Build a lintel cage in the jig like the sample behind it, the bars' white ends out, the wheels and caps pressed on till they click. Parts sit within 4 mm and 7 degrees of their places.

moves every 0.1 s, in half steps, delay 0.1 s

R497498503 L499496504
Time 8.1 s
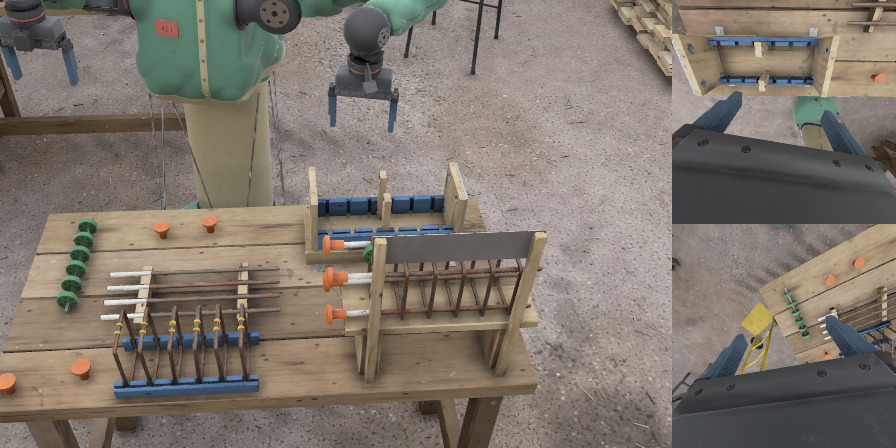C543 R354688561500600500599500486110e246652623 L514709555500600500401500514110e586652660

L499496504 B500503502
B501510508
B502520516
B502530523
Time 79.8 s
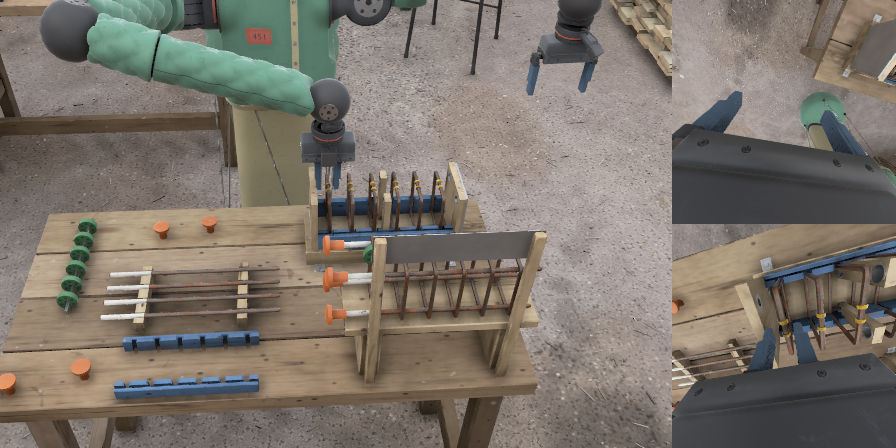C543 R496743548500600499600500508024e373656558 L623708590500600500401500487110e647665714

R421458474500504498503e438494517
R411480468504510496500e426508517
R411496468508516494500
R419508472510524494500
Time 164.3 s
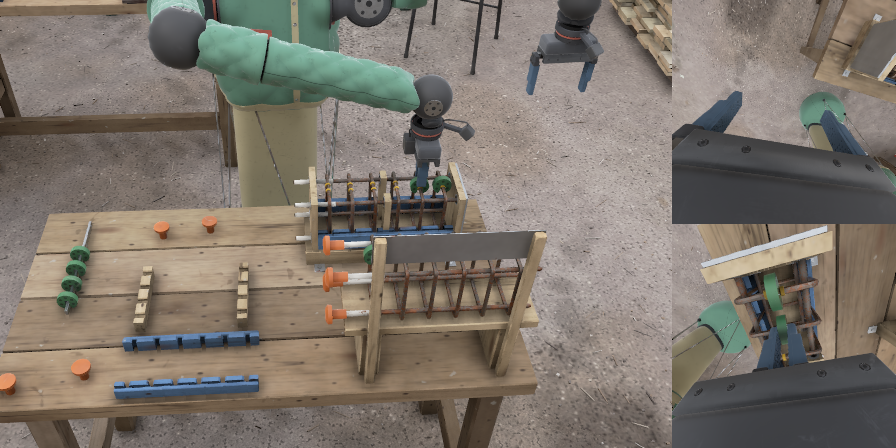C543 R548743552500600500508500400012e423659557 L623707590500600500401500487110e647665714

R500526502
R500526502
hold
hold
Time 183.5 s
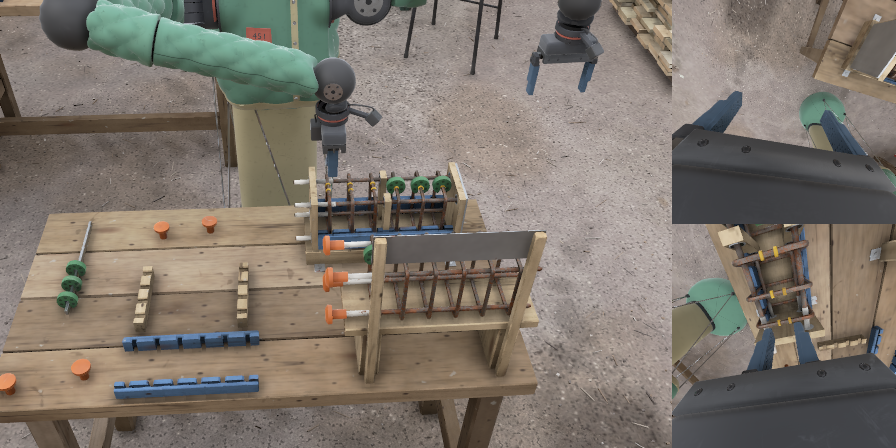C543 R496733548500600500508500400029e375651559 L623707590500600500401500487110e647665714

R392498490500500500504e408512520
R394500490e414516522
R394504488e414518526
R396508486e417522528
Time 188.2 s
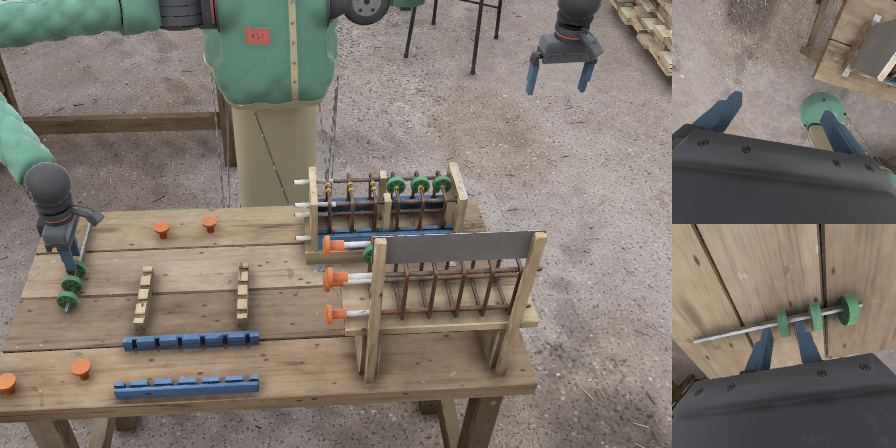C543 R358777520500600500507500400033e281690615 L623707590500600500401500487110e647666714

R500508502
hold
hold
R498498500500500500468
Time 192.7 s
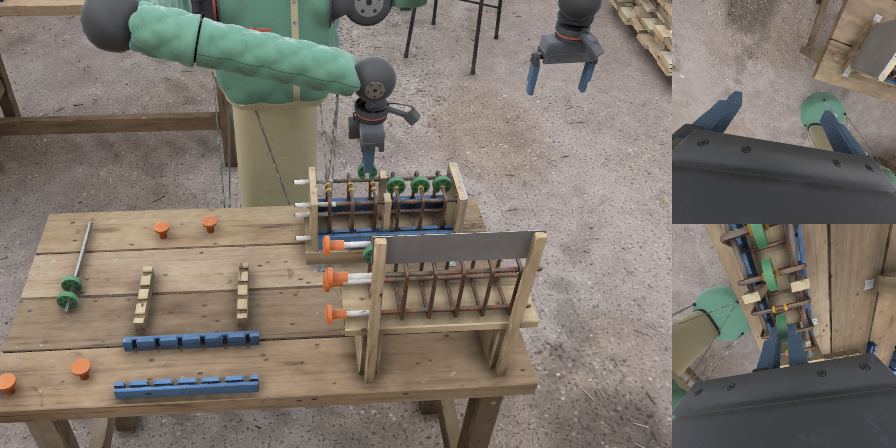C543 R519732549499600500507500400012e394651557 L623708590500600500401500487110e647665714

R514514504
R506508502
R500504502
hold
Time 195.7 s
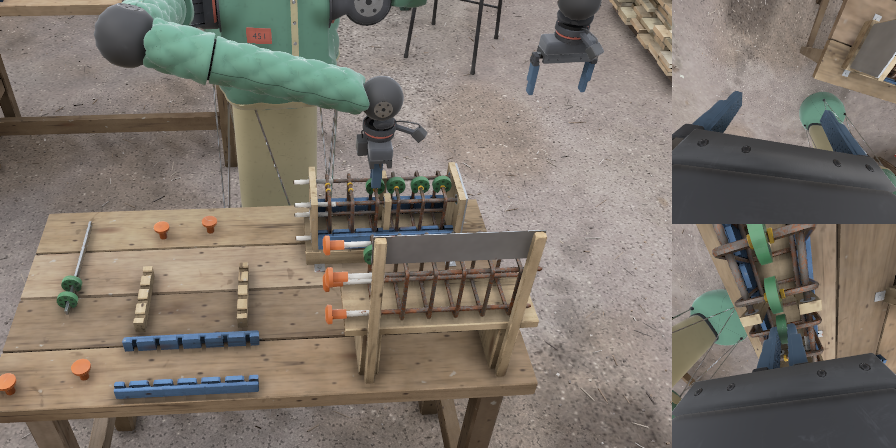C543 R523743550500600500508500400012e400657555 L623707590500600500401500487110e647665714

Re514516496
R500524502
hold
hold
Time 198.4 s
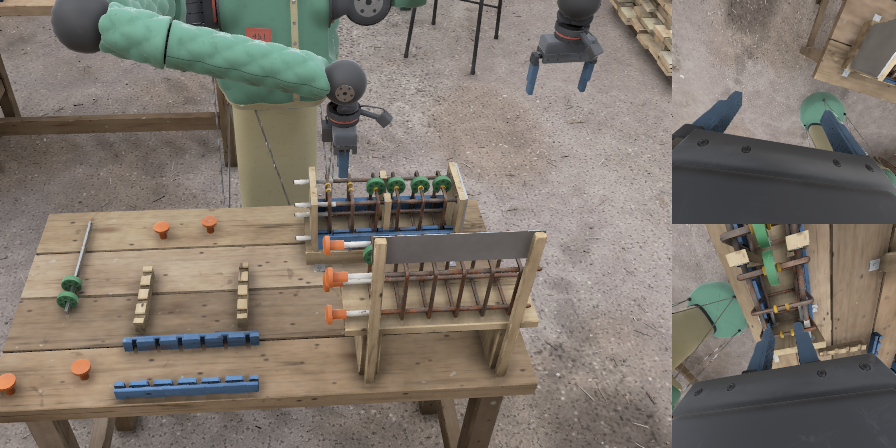C543 R502733549500600500508500400029e380652558 L623707590500600500401500487110e647665714

R392496492e410510516
R394500490500500500504e412514520
R394504488e412518522
R394506484e414522524
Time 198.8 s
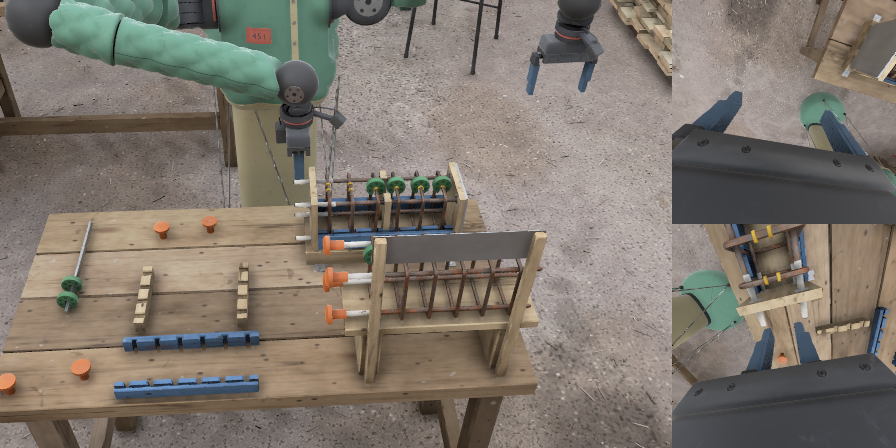C543 R478734546501600500508500400033e357652563 L623707590500600500401500487110e647665714

R394508480e420524526
R396514478e421528528
R397516474e425528529
R399518472e433528529
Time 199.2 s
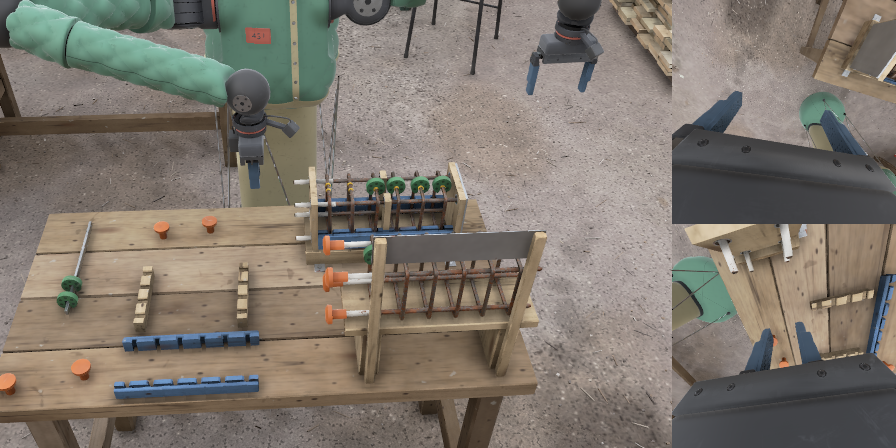C543 R455736542501600500508500400033e336656571 L623707590500600500401500487110e647666714

R397520468e433532531
R399522468e437534531
R397524466e439536533
R399524466e445532533
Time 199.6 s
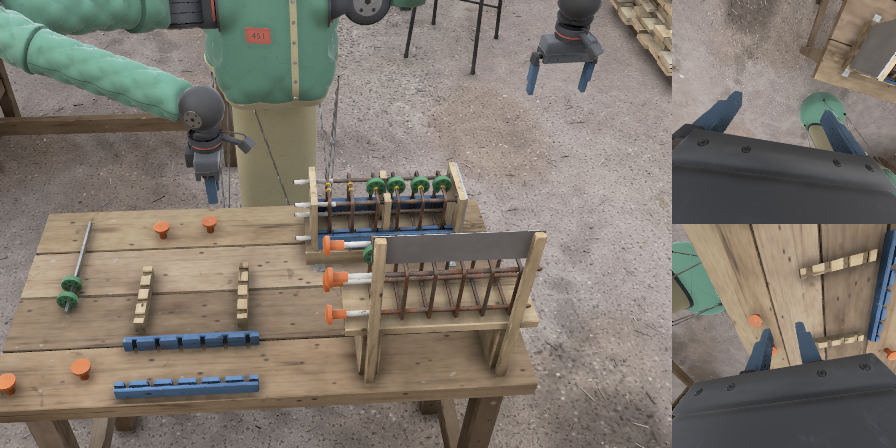C543 R434742534501600500508500400033e319663579 L623707590500600500401500487110e647666714

R401524466e447530535
R401524466e453530533
R399526464e455532533
R401524466e459530533
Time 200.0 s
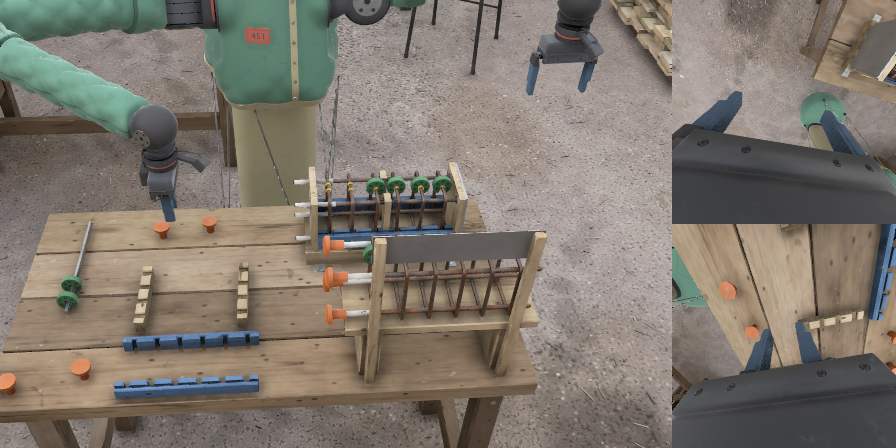C543 R412747526501600500508500400033e305669589 L623707590500600500401500487110e647666714

R399526466e461530533
R401524466e465528531
R403522466e473522527
R401526466500502500500e473524527
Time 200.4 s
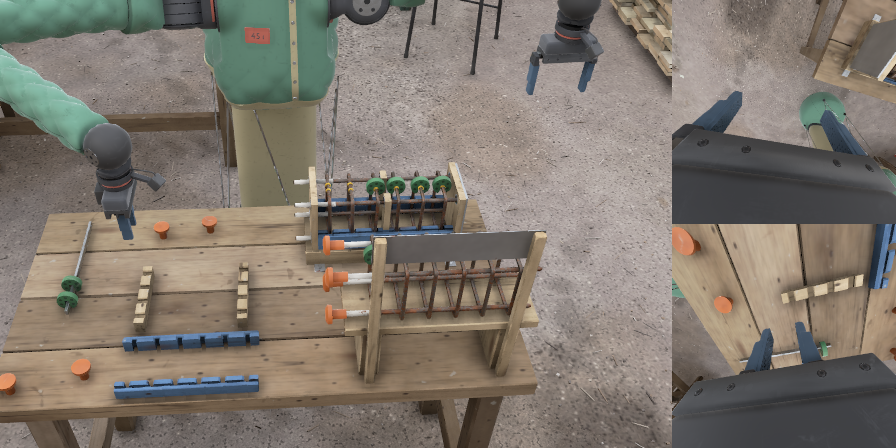C543 R390753518501600500508500400033e295676597 L623707590500600500401500487110e647666714

R403528468e476526522
R411532472e482520518
R424536479
R436538485
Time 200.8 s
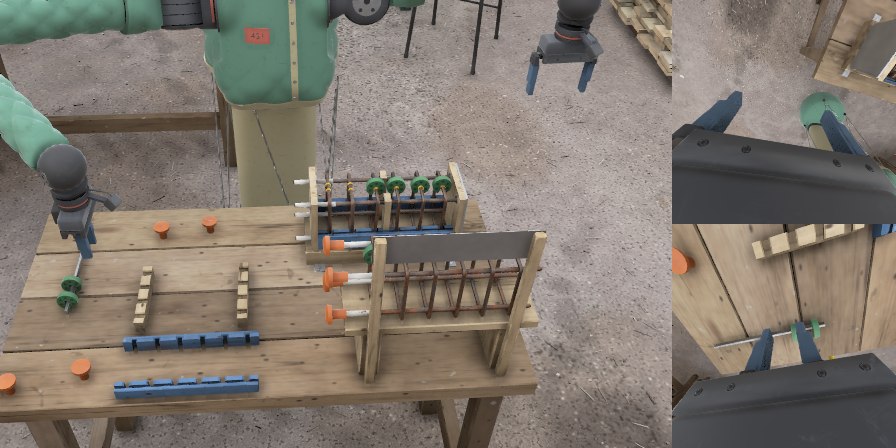C543 R370761511501600500507500400033e289681605 L623707590500600500401500487110e647666714

R448538489
R462532493
R472524499
R486512502
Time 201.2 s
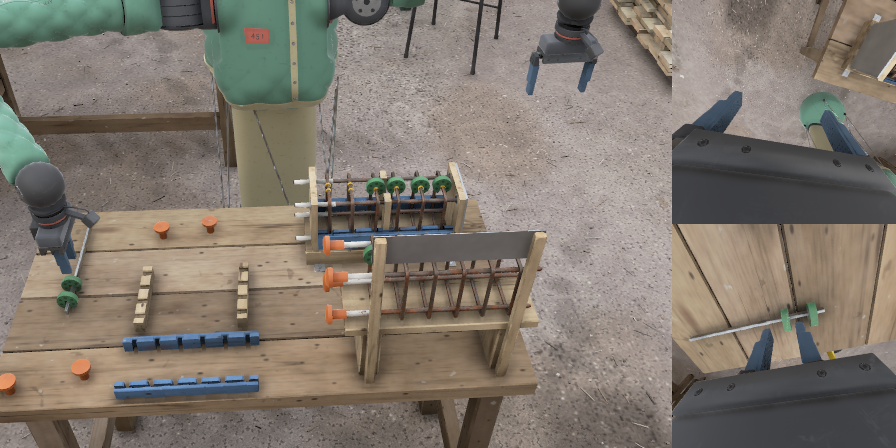C543 R360769509501600500507500400033e286685608 L623707590500600500401500487110e647666714

R494504502
R498500500
hold
hold
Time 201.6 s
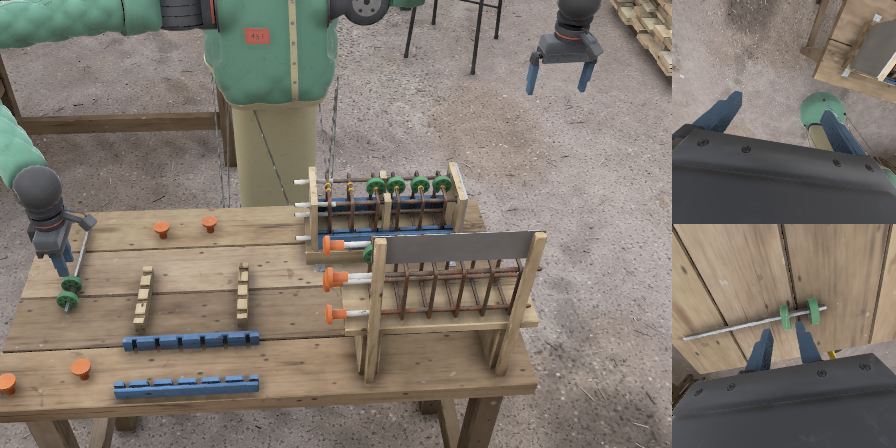C543 R359770509501600500507500400033e285686608 L623707590500600500401500487110e647666714

hold
hold
hold
R500498502
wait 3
R500508502
R500520500
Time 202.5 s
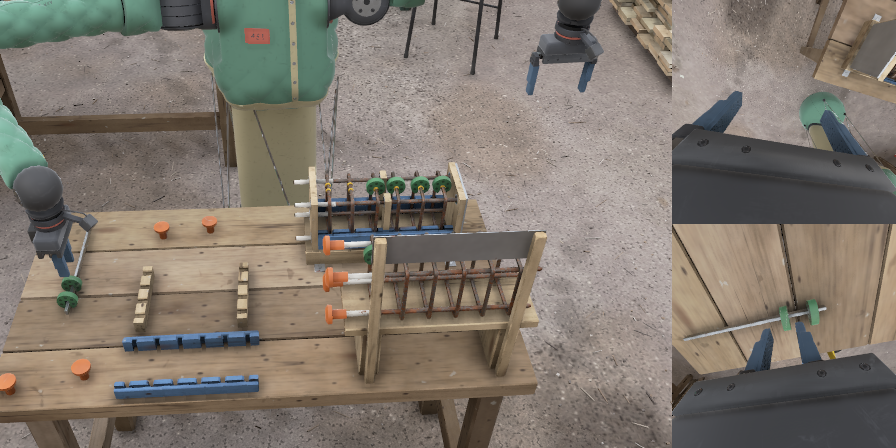C543 R359770509501600500507500400033e285686608 L623707590500600500401500487110e647666714

R498532500
R496536500e512504482
R498528500498500502500
R498518500
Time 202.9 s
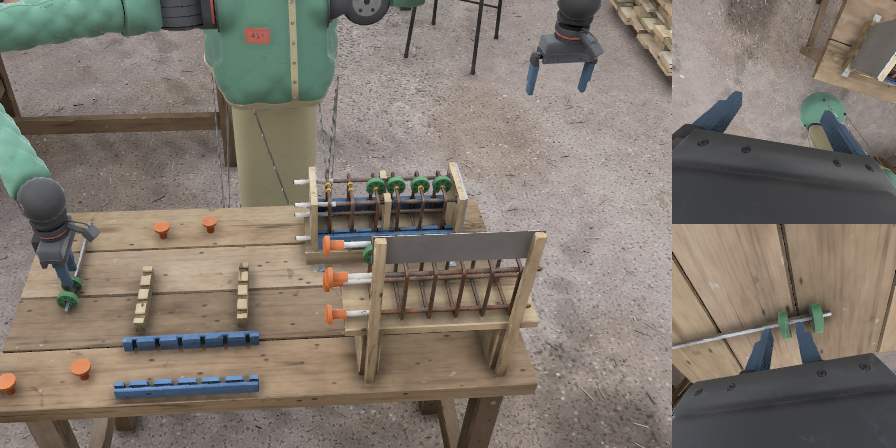C543 R359778508501600500507500400033e286688607 L623707590500600500401500487110e647666714

R498510502
R498504502
hold
hold
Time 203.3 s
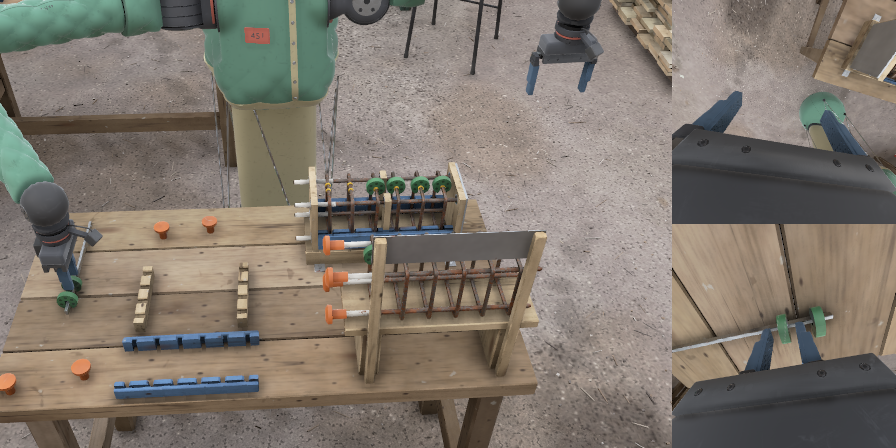C543 R359780508500600500507500400033e286688606 L623707590500600500401500487110e647666714

R498498500500498500468
hold
hold
hold
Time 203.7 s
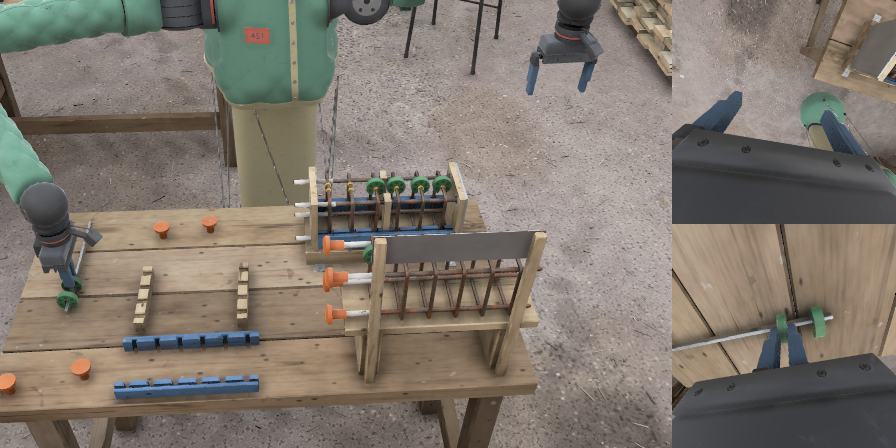C543 R359780508500600500508500400012e286688606 L623707590500600500401500487110e647666714

R500494502
R500482502
R502466504
R512450508
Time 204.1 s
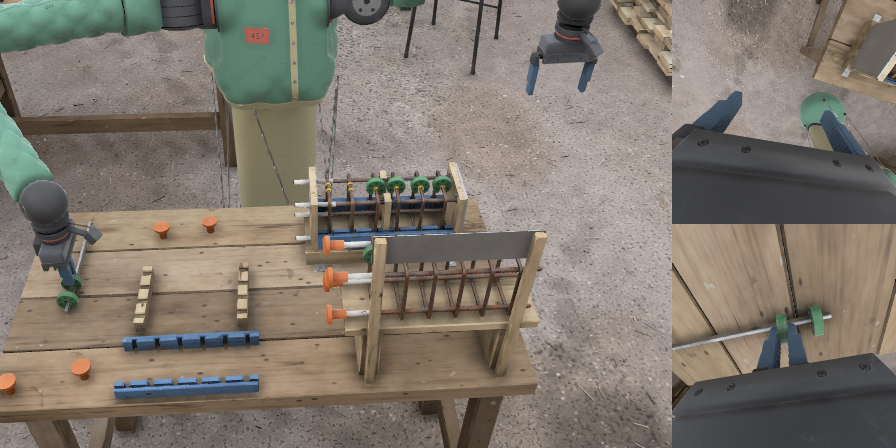C543 R359778508500600500508500400012e286688606 L623707590500600500401500487110e647666714

R528440511
R550440519
R570446525e523472474
R583454528e529468467
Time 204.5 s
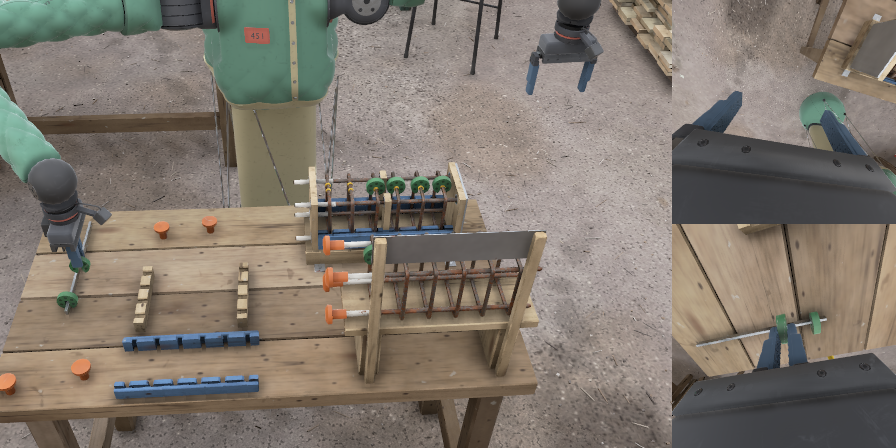C543 R368766511500600499508499400012e287685606 L623707590500600500401500487110e647666714

R591460532
R595462534
R597462534
R597464534e545474453
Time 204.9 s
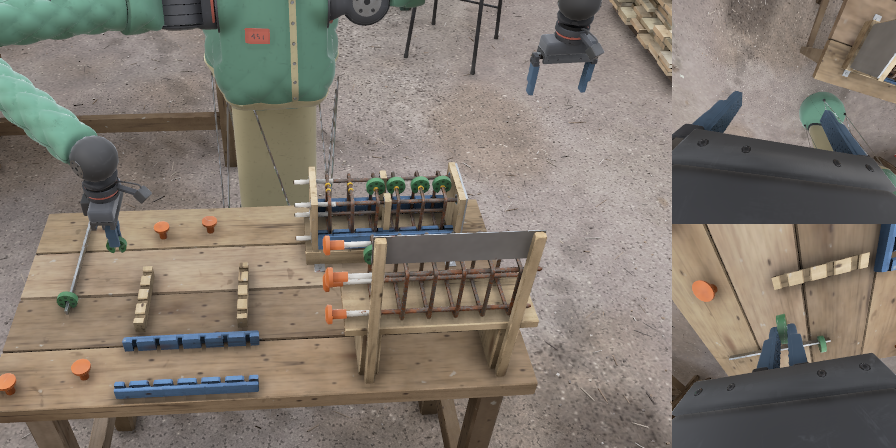C543 R388757518499600499508499400012e292679600 L623707590500600500401500487110e647666714

R597464534e551468451
R597464534e555468451
R597464534e557472451
R597464534e561472451
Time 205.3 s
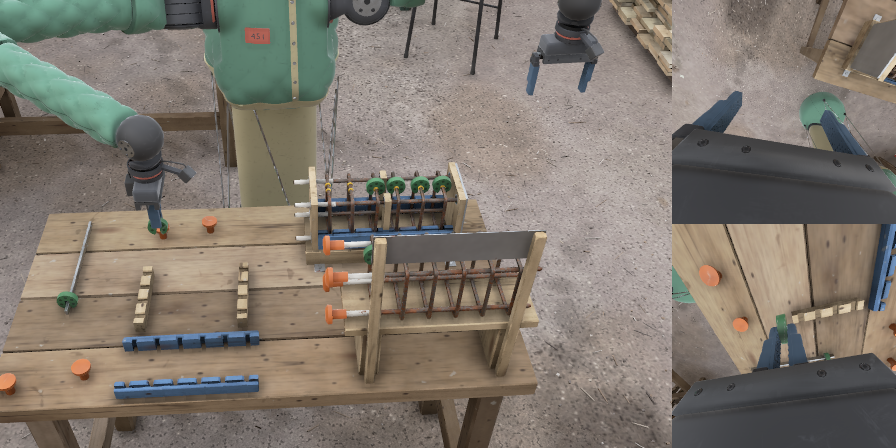C543 R410750525499600499508499400012e302672591 L623708590500600500401500487110e647666714

R595464534e565472451
R595464534e565472453
R595464534e571472453
R595464532e575472455
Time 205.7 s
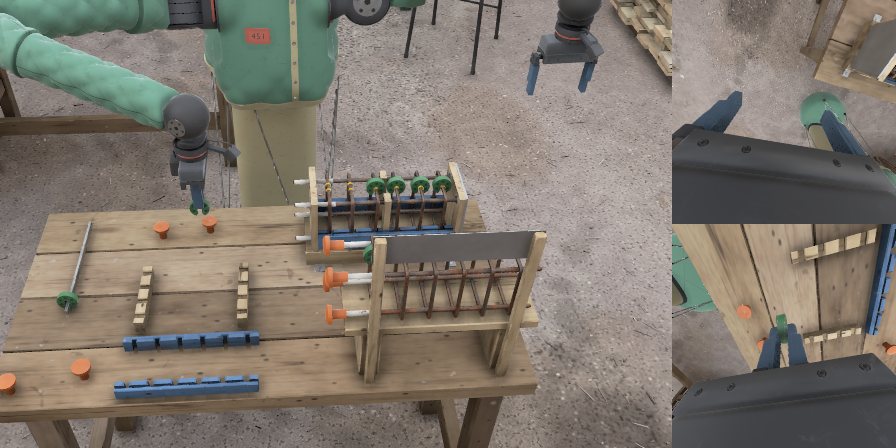C543 R431743532499600499508500400012e315665582 L623707590500600500401500487110e647666714

R597462534e583470454
R595466532e581470458
R599468532e587474458
R599472530e593480458
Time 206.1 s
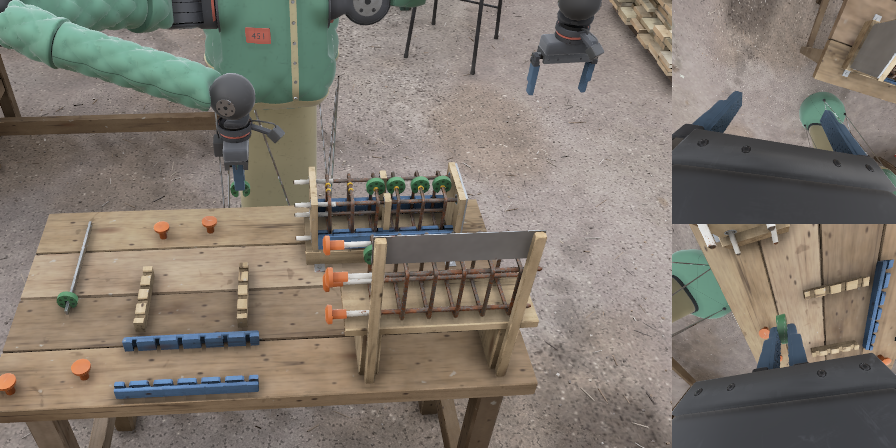C543 R453735539499600499508500400012e331657573 L623707590500600500401500487110e647666714

R601476528e597482460
R603482526e601484462
R602486524e603490464
R604490524e607496466
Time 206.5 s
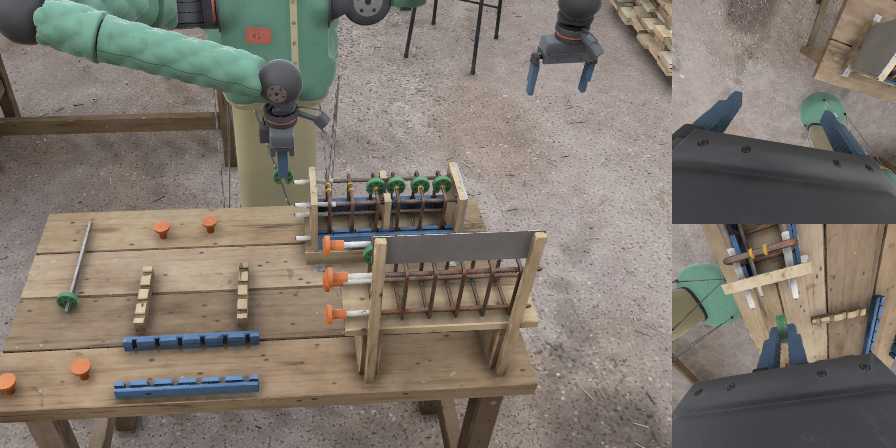C543 R476731544499600500508500400012e351652566 L623707590500600500401500487110e647666714

R602494520e607496472
R598498518e606500476
R590498516e598504480
R570506513e582510482
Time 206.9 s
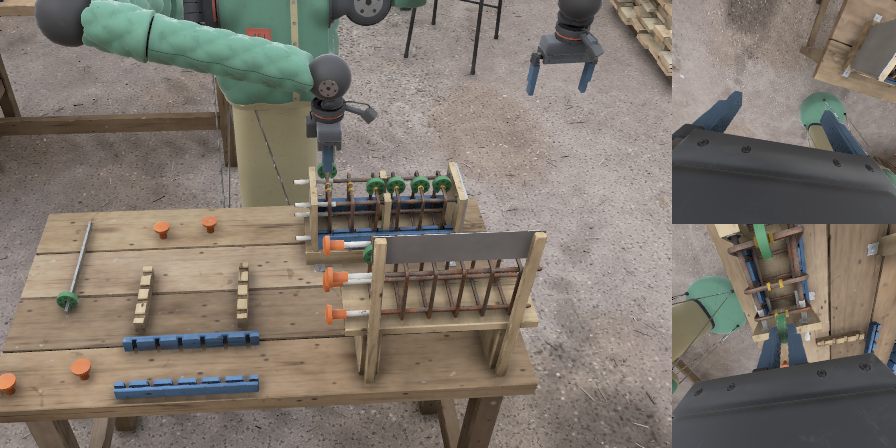C543 R499731548499600500508500400012e373650560 L623708590500600500401500487110e647665714

R548512509
R528514507
R514512504
R504510502
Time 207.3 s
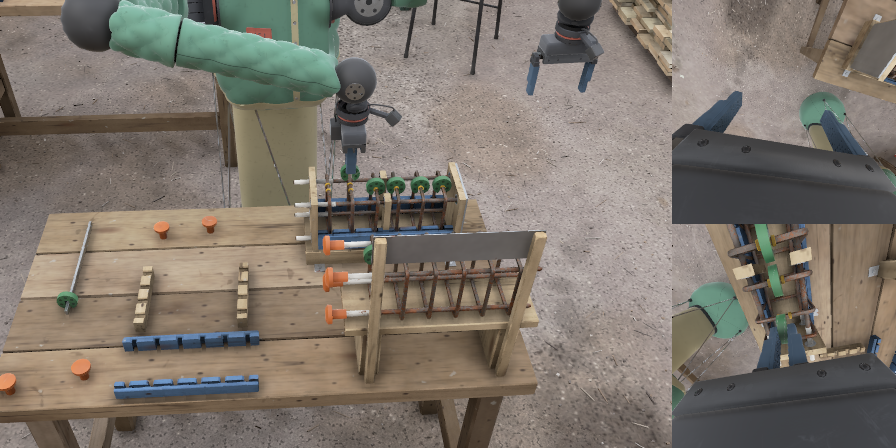C543 R509734550500600500508500400012e385651558 L623707590500600500401500487110e647665714

R500506502
hold
R498498502
hold
hold
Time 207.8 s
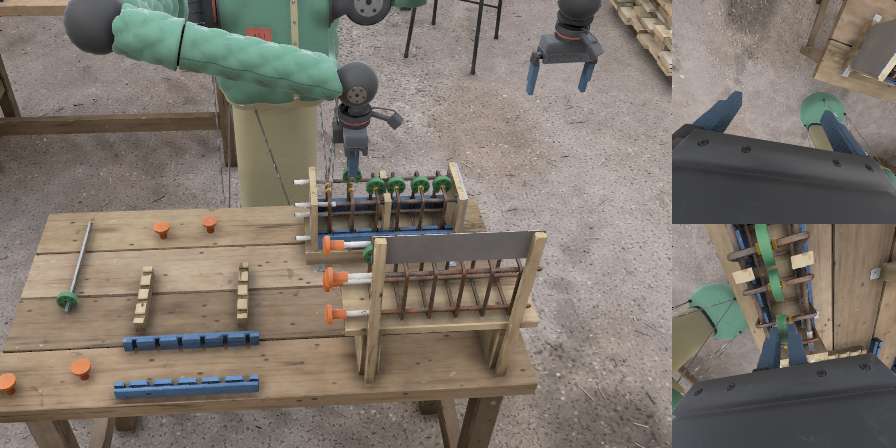C543 R510735550500600500508500400012e386652557 L623707590500600500401500487110e647665714

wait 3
R496496502
hold
R496496502
hold
hold
R496504500
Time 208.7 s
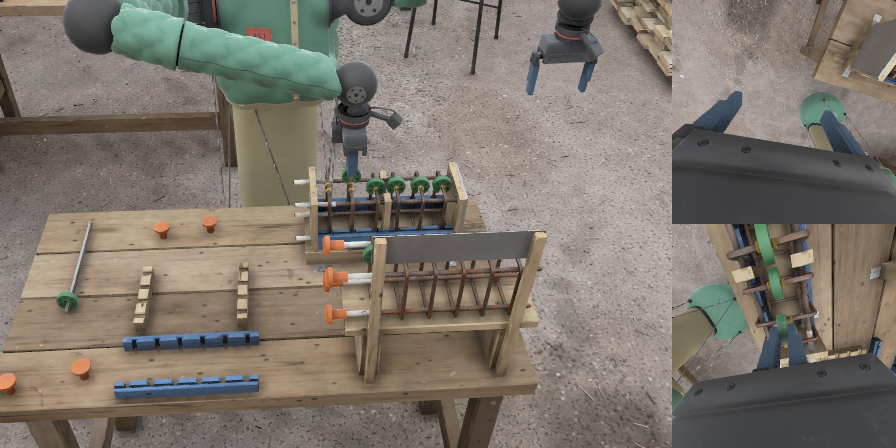C543 R509735550500600500508500400012e386652557 L623707590500600500401500487110e647665714

R496510500
R496512500
R496514500500502498500
R496516500
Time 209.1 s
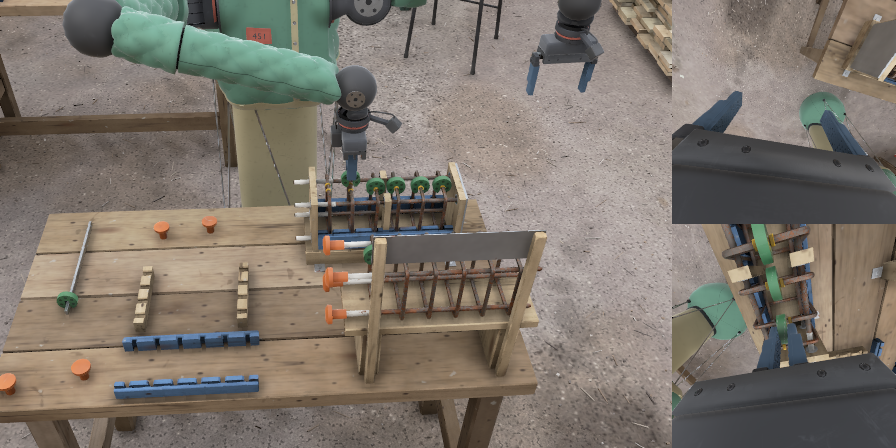C543 R509738549500600500508500400012e386653557 L623707590500600500401500487110e647665714

R498516500
R498512502
R498508502
hold
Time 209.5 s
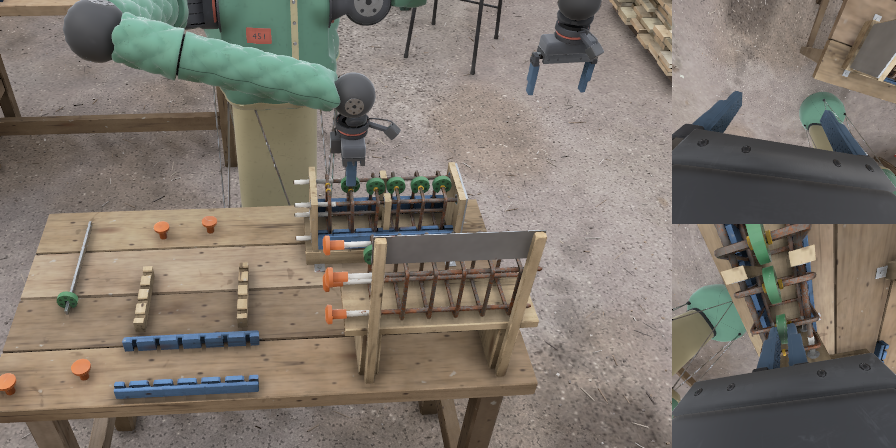C543 R509741549500600500507500400012e386655556 L623707590500600500401500487110e647665714

hold
hold
R500504502
R502510502
R504516502
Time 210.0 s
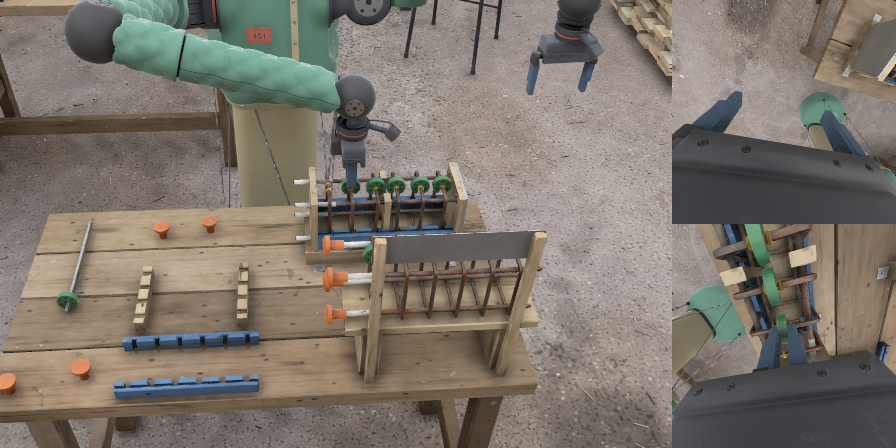C543 R509743549500600500507500400012e386656556 L623707590500600500401500487110e647665714

R502516502
R500522502
R500524502e518516494
R498526502
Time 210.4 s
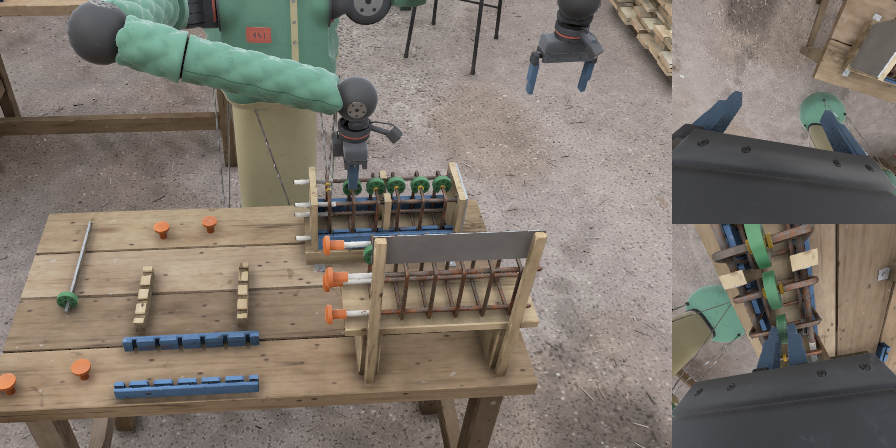C543 R510743549500600499507499400012e387657555 L623707591500600500401500487110e647665714

hold
hold
hold
R498518502
R498512502
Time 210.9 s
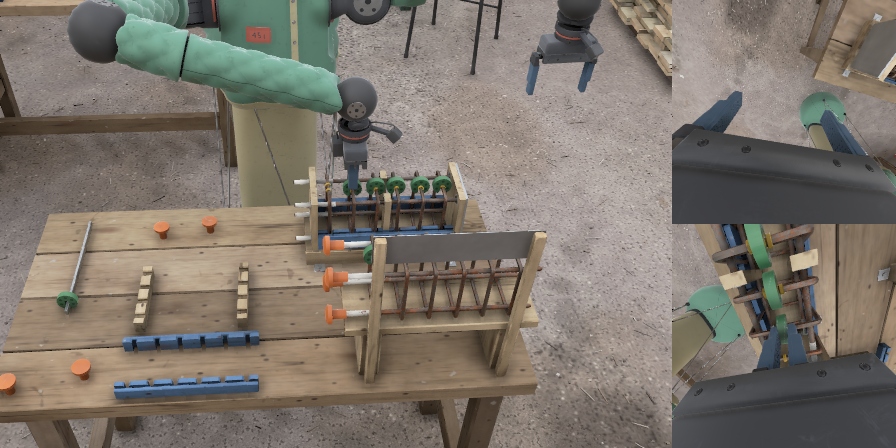C543 R510743549500600500507500400012e388656556 L623707590500600500401500487110e647665714

R498506502
R498502502
hold
R498500502
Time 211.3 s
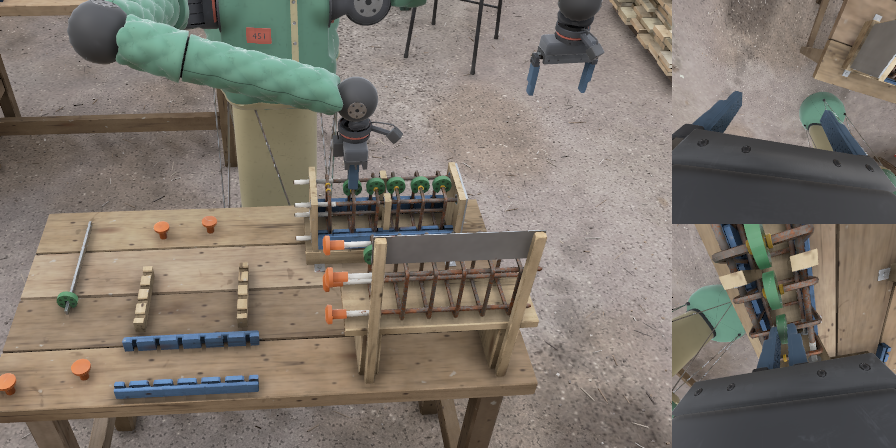C543 R510743549500600500507500400012e388656556 L623708590500600500401500487110e647665714

hold
hold
R498496502500500500500
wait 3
R496496504500500500517
